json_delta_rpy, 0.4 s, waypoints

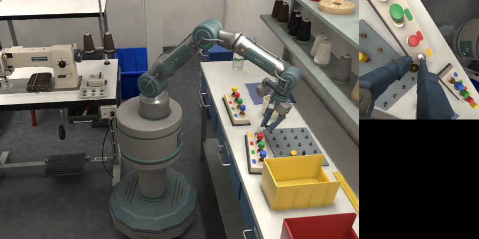R 562 -224 103, -26 4 -96, -68 70 22, 18. Camera 357 -1580 1025, -10 82 -56, 99 12 0

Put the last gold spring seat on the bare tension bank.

{"arm": {"position": {"x": -28.3, "y": 3.3, "z": 1.3}, "rotation": {"roll": 0.2, "pitch": 0.4, "yaw": 16.1}, "grip": 0.16}}
